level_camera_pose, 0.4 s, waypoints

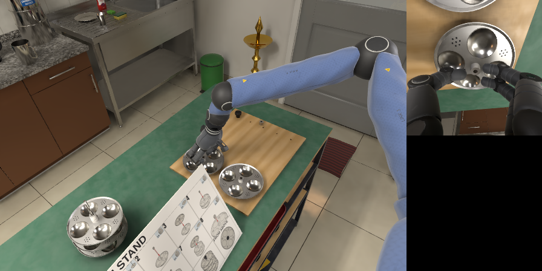R -35 852 798, -23 96 17, -74 -6 -67, 29, tips 0 -27 159, 15 25 160, -15 25 160. Base. Camera 894, -3 68 74, 100 4 0
R491713450477596517426494433029t500500500i500500500m500500500 B500500500

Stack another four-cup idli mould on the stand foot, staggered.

R491716449476596516426493433029 B500501500
